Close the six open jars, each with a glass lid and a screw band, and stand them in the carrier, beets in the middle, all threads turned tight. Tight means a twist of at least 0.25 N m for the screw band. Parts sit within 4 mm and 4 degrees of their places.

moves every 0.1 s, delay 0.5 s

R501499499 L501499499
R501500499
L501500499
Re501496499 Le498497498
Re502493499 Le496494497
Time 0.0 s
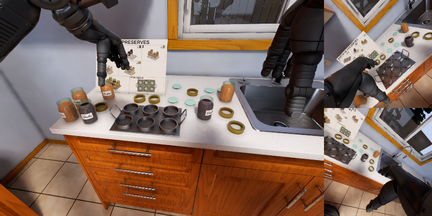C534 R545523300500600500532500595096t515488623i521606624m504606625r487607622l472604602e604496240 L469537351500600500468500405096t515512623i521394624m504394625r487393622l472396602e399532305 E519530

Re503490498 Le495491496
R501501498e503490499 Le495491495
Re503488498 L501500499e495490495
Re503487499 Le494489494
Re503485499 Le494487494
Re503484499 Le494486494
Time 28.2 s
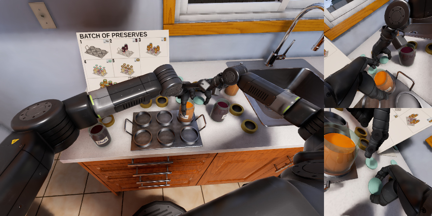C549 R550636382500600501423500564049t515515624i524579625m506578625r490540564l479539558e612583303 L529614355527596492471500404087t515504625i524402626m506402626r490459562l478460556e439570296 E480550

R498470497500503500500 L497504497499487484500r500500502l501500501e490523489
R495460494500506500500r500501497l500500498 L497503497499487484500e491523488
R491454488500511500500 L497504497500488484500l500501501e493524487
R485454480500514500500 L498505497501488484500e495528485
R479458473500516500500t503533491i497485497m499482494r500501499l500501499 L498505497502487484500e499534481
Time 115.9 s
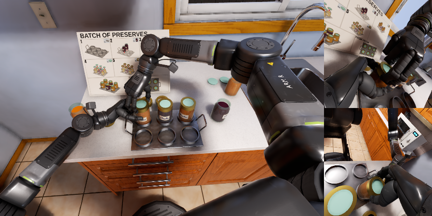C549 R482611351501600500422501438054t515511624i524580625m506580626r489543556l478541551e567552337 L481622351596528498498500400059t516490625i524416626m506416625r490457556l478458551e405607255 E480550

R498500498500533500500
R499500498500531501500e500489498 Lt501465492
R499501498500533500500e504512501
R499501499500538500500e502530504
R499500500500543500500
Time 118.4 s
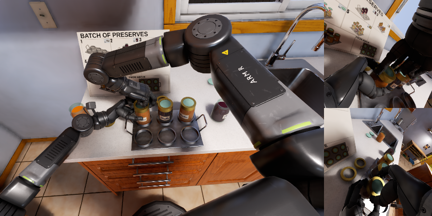C549 R483612352500600501598500518054t515510624i524579625m506580625r489543556l478541551e530540333 L481622351596528498498499400059t515489624i524415626m506415625r490457556l478458551e405607255 E480550

R500499498499487500500t500499500i500501500m500501500
R500499498499474500500t500498500i500502500m500502500e508489501
R500498498500459500500t500495500i500505500m500504500r500500501l500500501
R500498498500448500500t500492500i500511500m501511500r500499502l500499504
R500498498500442500500t500494500i500509500m501509500r500498506l501497504e532480503 Lt503465492
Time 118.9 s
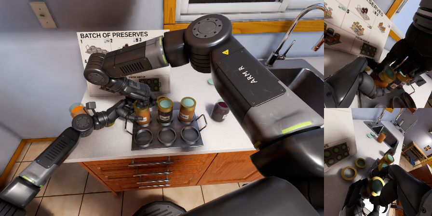C549 R483612352500600500598500521058t515508624i523581625m506582625r489543556l478541551e530540333 L481622351596528498499499400059t515490624i524416626m506415625r490457556l478458551e405607255 E480550

R500498498500440501500t500497500i500505500m501505500r500499504l501499504
R500498498500441501500t500501500
R500499498500441500500t500501500r501498503l501500502e548490501
R500498499500441500500r501498504l500500502
R500498499500441500500e549494496
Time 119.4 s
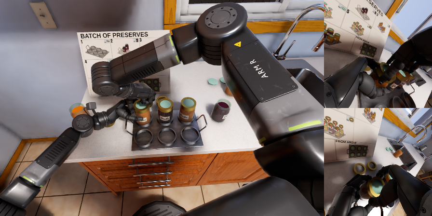C549 R482612352500600500561500579075t515501625i523591626m506592625r490542559l478540554e539533334 L481622351596528498498499400059t515490624i524416626m506415625r490457556l478458551e406607255 E480550

R501498499500443501500r500500502l500500502
R501499499500445501500r499501501l501499502e536495493
R500499500500455501500
R500499500500466501500e505484494
R500499500500474501500
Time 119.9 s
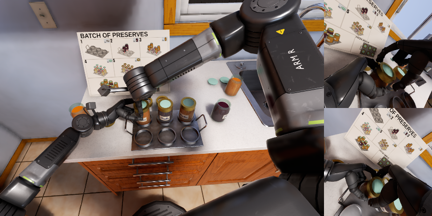C549 R482612351501600499466501594076t515501625i523592626m507592625r491539565l478540557e561528334 L481622351596528498498500400059t515490624i524416626m506415625r490457556l478458551e405607255 E480550

R499498500500476500500e496488497
R499498500500477500500e505506501
R499499500500476500500e515527505
R501500500500474501500
R501499499500473500500
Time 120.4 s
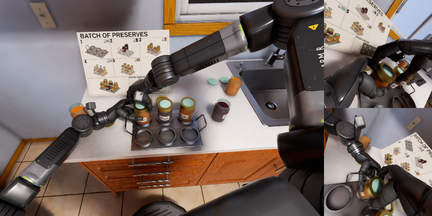C549 R482612351500600500412500548076t515501625i523592626m507592625r490540566l479539559e570523331 L481622351596528498498499400059t515490624i524416626m506416625r490457556l478458551e405607255 E480550

R501499499501472500500
R500499498501467500500
R500499499500460501500
R499499499500452500500e475528508
R499499499500447500500
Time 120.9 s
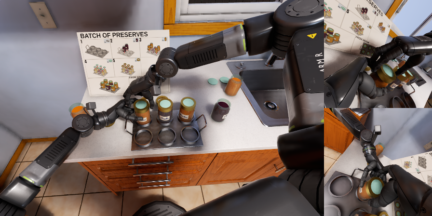C549 R482612352500600499400500508076t515501625i523592626m507592625r490540566l479539559e575534333 L481622351596528498498499400059t515490624i524416626m506416625r490457556l478458551e405607255 E480550

R499499499501442500500e448514508
R500500498500441500500
R499499498500440500500e439504500
R500500498501440500500
R500499499501440500500e441498493
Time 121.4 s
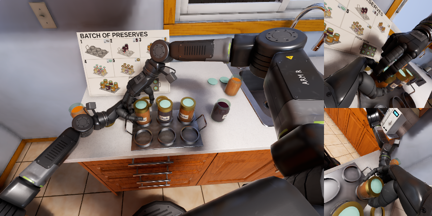C549 R482611352500600500419500442076t515501625i523592626m507592625r490540566l479539559e567549337 L481622351596528498498499400059t515490624i524416626m506416625r490457556l478458551e405607255 E480550

R501499499502440499500
R501499500502443499500
R501498500502451499500e469492492
R501498501501463499500
R501498500501479499500
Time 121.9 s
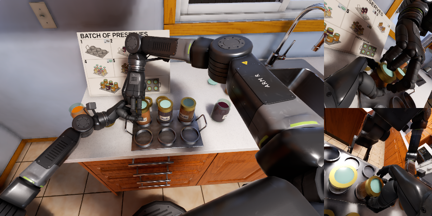C549 R482612351498600499506499400076t515501625i523592626m507592625r490540566l479539559e541552336 L481622351596528498498500400059t515490624i524416626m506416625r490457556l478458551e405607255 E480550

hold
hold
hold
hold
hold
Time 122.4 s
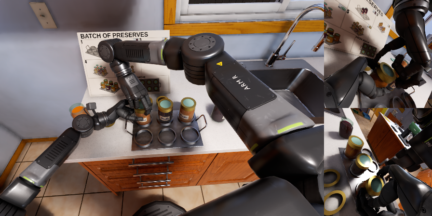C549 R482612351499600499571500429075t515502625i523592626m507592625r490540566l479539559e528549333 L481622351596528499499500400059t515490624i524416626m506416625r490457556l478458551e406607255 E480550

R501499500
hold
hold
R501500499
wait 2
R501499499t500505500i500495500m500494500
R502499498501501500500t500511500i500489500m500488500
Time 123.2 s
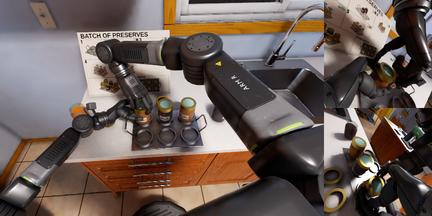C549 R482612352500600499571500430075t515502625i523592626m507592625r490540566l479539559e527549333 L481622351596528498499500400059t515490624i524416626m506416625r490457556l478458551e406607255 E480550

Rt500511500i500489500m500488500
Rt500510500i500489500m500488500
R501499499500501500500t500499500i500501500m500499500
Rt501513499i500495499m499494498r500500498l500501499
R500500500500509500500t502527496i499489499m499488497r500500497l500500497
R500499500500521500500t503535493i499484498m499483496l501500497
R501499499500537500500t503533493r500500497l501501497e515506505
R501499499500549500500t504535492i498481497m500480495r500500497
